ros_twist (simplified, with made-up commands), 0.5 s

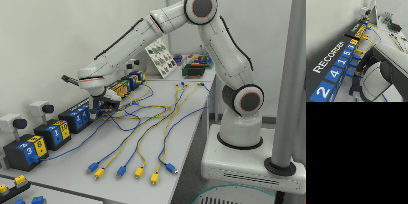R 653 78 33, 37 -6 -93, -1 -100 6, 8, tips 25 46 155, 25 88 157, 9 61 105, -14 57 94, -31 56 84. Base. Camera 86 826 429, 35 -87 -36, -94 -34 -8

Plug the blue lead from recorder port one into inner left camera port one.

twist: {linear: {x: -0.065, y: 0.033, z: 0.075}, angular: {x: 0.01, y: 0.02, z: 0.22}}
gripper: {position: 0.007}
thumb: {thumb_x: 0.000, thumb_y: 0.000, thumb_z: 0.000}
index: {index_x: 0.000, index_y: 0.000, index_z: 0.000}
middle: {middle_x: 0.000, middle_y: 0.000, middle_z: 0.000}
ring: {ring_x: 0.000, ring_y: 0.000, ring_z: 0.000}
little: {little_x: 0.000, little_y: 0.000, little_z: 0.000}
cmd_vel: {linear: {x: 0.000, y: 0.000}, angular: {z: 0.000}}
